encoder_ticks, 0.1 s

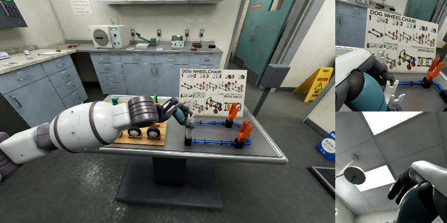R joints 49 26 45 94 141 -72 -55, 597 -557 309, 57 81 13, 0 -16 99, 50, tips 22 23 153, 30 93 155, 6 93 155. L joints 100 43 -70 125 39 -56 101, 690 -72 148, 4 -71 -71, -100 -2 -3, 29, tips 24 -34 152, 34 -84 154, 8 -83 153. Torso joints 291. Base. Head 3 36. Camera 260 5 512, 81 4 -59, 5 -100 0
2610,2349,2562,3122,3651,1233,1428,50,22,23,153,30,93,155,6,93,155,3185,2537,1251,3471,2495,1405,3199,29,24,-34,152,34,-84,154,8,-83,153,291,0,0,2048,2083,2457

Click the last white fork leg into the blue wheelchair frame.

2613,2350,2559,3117,3650,1233,1426,51,21,23,153,30,94,155,6,94,155,3167,2536,1242,3458,2488,1422,3189,14,28,-80,132,31,-58,146,7,-61,143,291,0,0,2048,2081,2459
